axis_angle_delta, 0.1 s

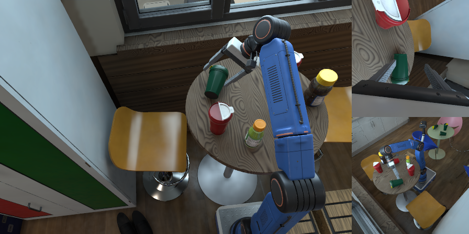R 411 -620 1157, 53 -15 -83, 73 -42 54, 100. Camera 593 4 1907, 0 -52 -86, -99 10 -7

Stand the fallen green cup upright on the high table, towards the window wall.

position: -1.5 -2.1 -3.4; rotation: 0.10 0.92 0.37 4.7
